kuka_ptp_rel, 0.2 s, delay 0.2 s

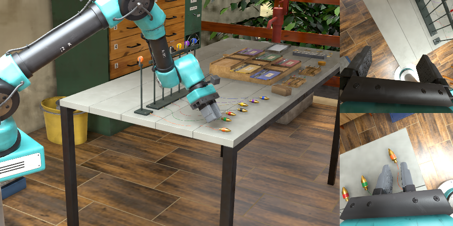R joints 5 49 102 -84 58 -37, 693 -384 45, 11 -63 -77, -99 -16 0, 21. L joints -12 5 114 -26 32 -173, 566 265 389, 55 -17 -82, -30 -95 0, 94. Camera -436 -1583 639, 58 74 -34, 79 -61 1

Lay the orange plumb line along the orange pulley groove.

R: PTP_REL {A1 0.45, A2 0.73, A3 -0.11, A4 -0.78, A5 -0.25, A6 0.71}
